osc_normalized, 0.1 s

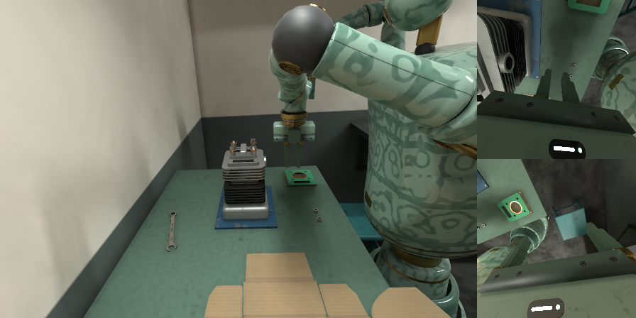R 301 -412 297, 0 0 -100, 0 -100 0, 110. L 370 -16 157, 0 0 -100, -100 -6 0, 21. Base. Camera 380 678 458, 20 -90 -38, -98 -19 -6

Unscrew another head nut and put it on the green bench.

[0.000, 0.000, 0.000, 0.000, 0.000, 0.000, -1.00, 0.080, -0.019, 0.118, -0.001, 0.001, -0.320, 0.62, 0.000, 0.000, 0.000]
